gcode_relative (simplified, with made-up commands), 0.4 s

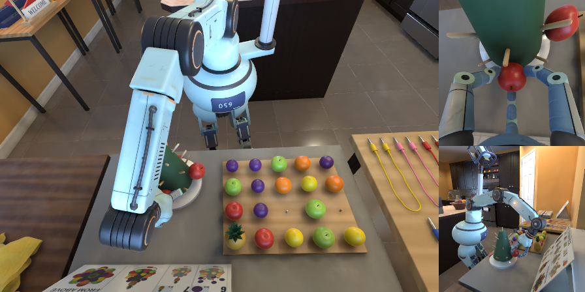R 430 -302 846, -55 6 -83, 62 69 -36, 46, tips 0 -30 146, 27 15 146, -28 16 146. Base. Camera 721 -166 1426, -60 10 -80, 25 97 -7

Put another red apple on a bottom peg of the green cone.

G91 G1 X-0.3 Y0.1 Z0.0 A0.0 B0.0 C0.0 S50.0
M100 (thumb) 0.0 -12.2 3.0
M100 (index) 16.1 8.7 5.0
M100 (middle) -16.4 8.7 5.1
